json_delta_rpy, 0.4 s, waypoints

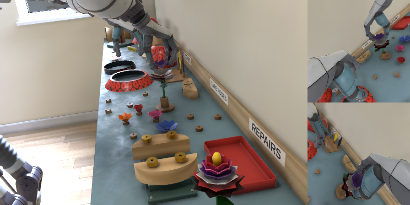R 723 28 191, 1 -3 -100, 86 51 -1, 50, tips 22 22 153, 34 92 155, 9 92 155. L 599 236 194, 0 0 -100, -99 13 0, 78, tips 22 -9 153, 34 -107 155, 9 -108 154. Base. Camera 692 -1054 503, -1 92 -40, 99 -3 -10

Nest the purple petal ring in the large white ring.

{"right": {"position": {"x": -0.3, "y": 0.1, "z": -14.6}, "rotation": {"roll": 0.0, "pitch": -0.1, "yaw": 0.0}, "grip": 0.40, "thumb": {"thumb_x": 0.1, "thumb_y": 1.7, "thumb_z": -0.1}, "index": {"index_x": -0.1, "index_y": -0.2, "index_z": -0.1}, "middle": {"middle_x": 0.0, "middle_y": -0.6, "middle_z": -0.1}}, "left": {"position": {"x": 0.0, "y": 0.1, "z": -0.1}, "grip": 0.65, "thumb": {"thumb_x": 0.1, "thumb_y": -0.1, "thumb_z": 0.0}, "index": {"index_x": 0.0, "index_y": -0.2, "index_z": 0.0}, "middle": {"middle_x": -0.1, "middle_y": 0.4, "middle_z": 0.1}}, "base": {"forward": 0.0, "left": 0.1, "turn_left": 0.0}}
